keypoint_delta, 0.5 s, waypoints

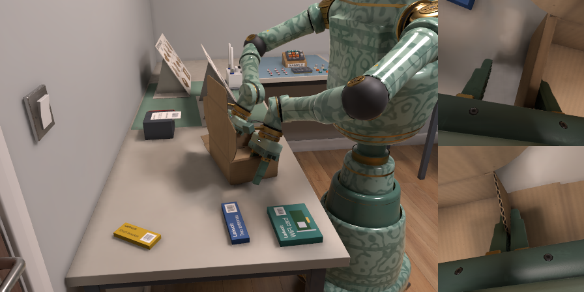R -12 546 1143, -53 83 -19, -32 1 95, 2. L 78 539 912, -39 88 -25, -33 12 94, 53. Base. Camera 1370, -2 43 90, 100 4 0

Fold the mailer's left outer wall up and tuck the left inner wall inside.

R498506504493498511497498503 L513527508475483484475483493 B500500501
